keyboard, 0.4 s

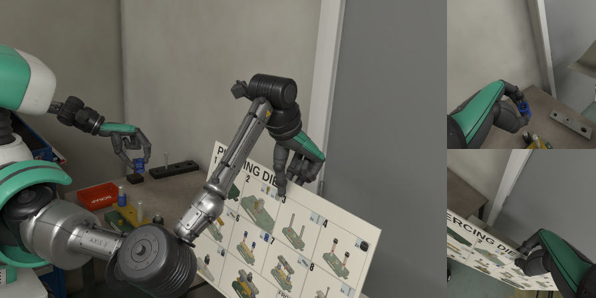R 137 504 930, -14 98 -12, 79 18 59, 0, tips 16 39 124, 25 50 126, 7 51 124, -10 43 56, -22 42 51. L -203 668 1362, 43 86 -26, -87 33 -35, 20, tips 14 -28 124, 24 -65 125, 6 -62 125, -10 -43 56, -22 -42 51. Base. Camera 907, 2 42 91, 100 -4 0

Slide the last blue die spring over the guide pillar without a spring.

L> f58 e1 x15
